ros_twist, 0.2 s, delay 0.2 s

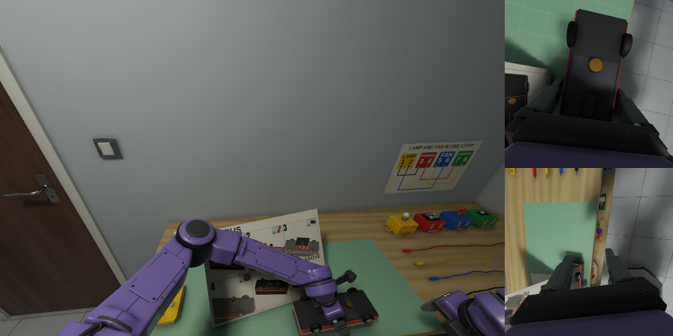R 517 -281 183, 39 -3 -92, -66 -71 -25, 60. L 509 -67 45, 23 -35 -91, -83 -55 0, 94. Base. Camera 133 39 717, 79 38 -47, 43 -90 0

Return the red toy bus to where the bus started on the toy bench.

right_twist: {linear: {x: 0.000, y: 0.000, z: 0.000}, angular: {x: 0.00, y: 0.00, z: 0.00}}
right_gripper: {position: 0.060}
left_twist: {linear: {x: 0.001, y: 0.000, z: -0.002}, angular: {x: 0.00, y: 0.00, z: 0.00}}
left_gripper: {position: 0.072}
cmd_vel: {linear: {x: 0.000, y: 0.000}, angular: {z: 0.00}}
